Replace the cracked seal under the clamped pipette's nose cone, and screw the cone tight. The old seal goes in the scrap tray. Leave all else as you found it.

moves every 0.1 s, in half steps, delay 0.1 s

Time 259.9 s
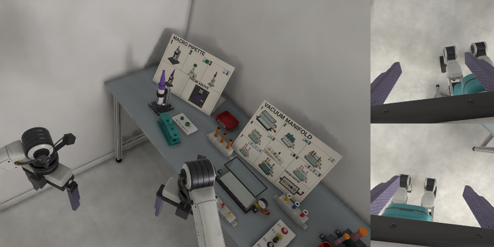C547 R529695332500600500591500459128e545663268 L437710354500600500591500459128e377667315

hold
R500496500 L500496500
R500484500e500484500 L500484500e500484500
R500468500e501466498 L500468500e500466500
R500456500e500458500 L500456500e500456500
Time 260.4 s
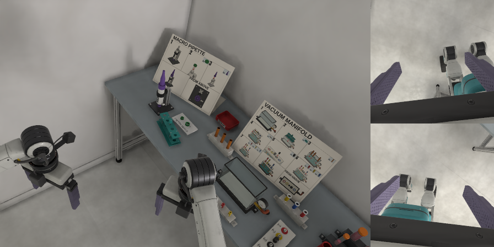C547 R529692332500600500591500459128e544662268 L437707354500600500591500459128e377666315

R500448500e490456502 L500448500e503456499
R500450500e488456501 L500450500e503456499
R500456500e497458501 L500458500e500458500
R500460500e502458501 L500460500e500458500
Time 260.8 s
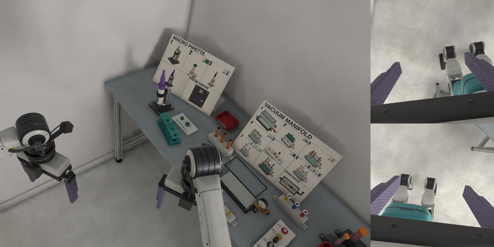C547 R529682332500600500591500459128e543652268 L437697354500600500591500459128e378656315

R500460500e502458501 L500460500e500458500
R500460500e500458500 L500458500e500458500
R500460500e502460501 L500460500e500460500
R500464500e507462499 L500464500e497462501
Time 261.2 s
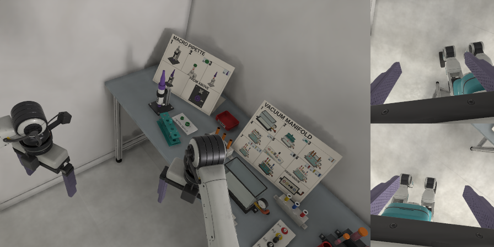C547 R530673332500600500591500459128e543643268 L437687354500600500591500459128e378647315

R500476500e513464497 L500476500e495466502
hold
hold
hold
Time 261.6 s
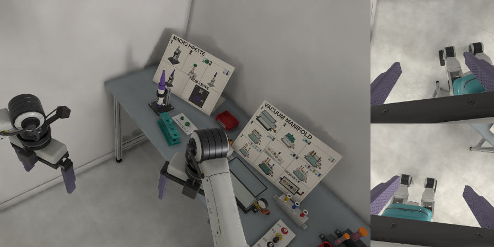C547 R529669332500600500591500459128e545636268 L437684354500600500591500459128e377640315

hold
hold
hold
L498498499
L495498502501498498500
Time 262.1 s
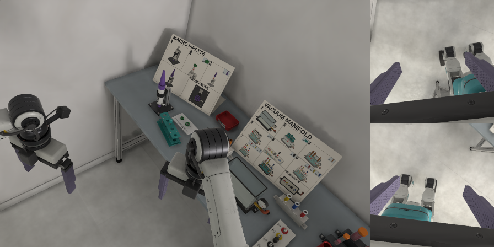C547 R530668332500600500591500459128e545637268 L437683354500600500591500459128e377640315

L489496504501496498500
L483496503502494496500
L479494503504490496500e480502481
L473494504504488496500e479500476
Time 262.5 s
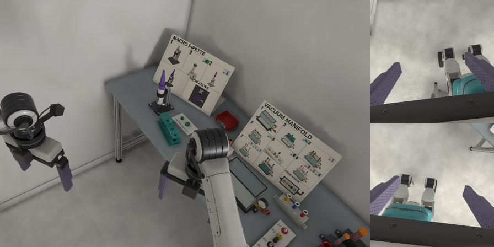C547 R530668332500600500591500459128e545637268 L434683354502600501593498462128e375641315

L470492505504488493500e476504477
L465492507504486491500e470510476
L459494506504484491500e467514472
L457494505504484491500e463516471
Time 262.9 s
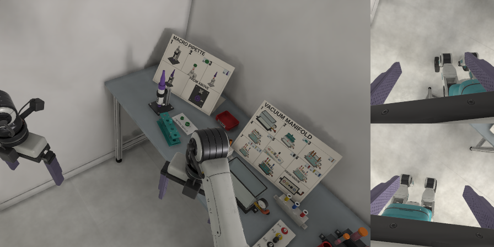C547 R530668332500600500591500459128e545637268 L426681356509599506596493474128e367643308

L455496505505484489500e459520471
L453498504504482487500e455526469
L454502502504482484500e456532467
L454504502502482483500e457536470
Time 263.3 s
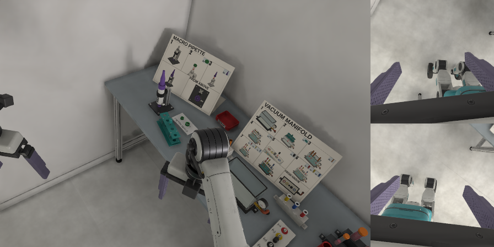C547 R530668332500600500591500459128e545636268 L417680357517598510598485484128e360647303

L455508500502484483500e456540471
L460514500501484480500e455546473
L466518501500486478500e458550477
L470522501499488479500e462554481
